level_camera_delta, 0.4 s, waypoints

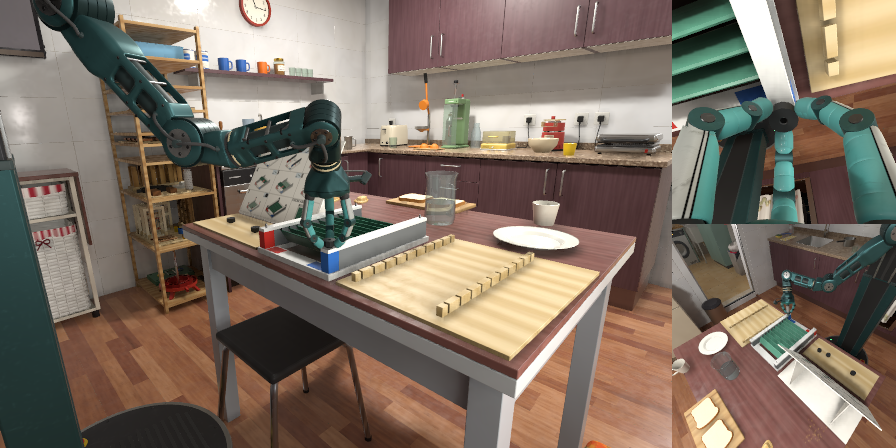R -20 235 748, 1 100 -1, -4 -1 -100, 25, tips 0 -21 153, 18 10 153, -18 11 154. Base. Camera 322, -1 26 97, 100 2 0

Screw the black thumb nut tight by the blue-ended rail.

R499500500500574501482t500509495i488494494m514492493 B500500500
